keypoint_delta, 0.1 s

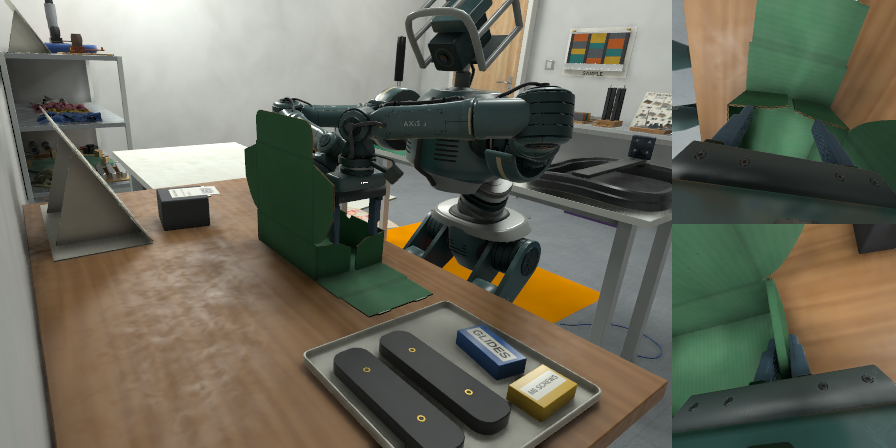R -106 363 1014, -51 78 -37, -57 3 82, 15. L 45 317 830, 0 100 1, -83 1 -56, 82. Base. Camera 399, 1 34 94, 100 -3 0

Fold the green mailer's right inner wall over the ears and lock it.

R495523497502506512510506500 L499510499497501498504500503 B500500500
